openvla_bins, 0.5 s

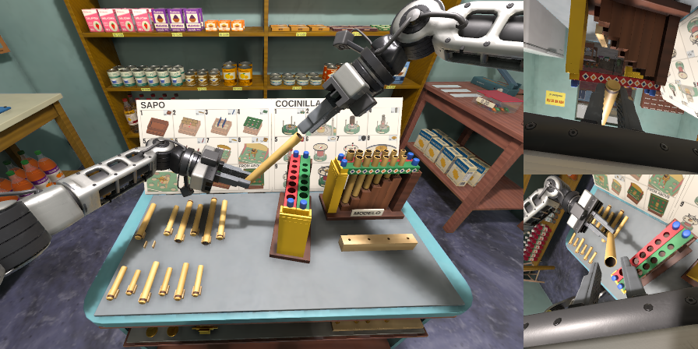R 93 -95 440, -62 53 58, 57 -20 80, 30. L -40 13 554, 94 29 15, 9 -68 73, 18. Base. Head 0 39. Camera 551, 0 -78 -63

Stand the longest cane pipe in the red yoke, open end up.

113 140 141 127 129 129 68 128 128 128 128 128 128 31 128 128 128 128 128
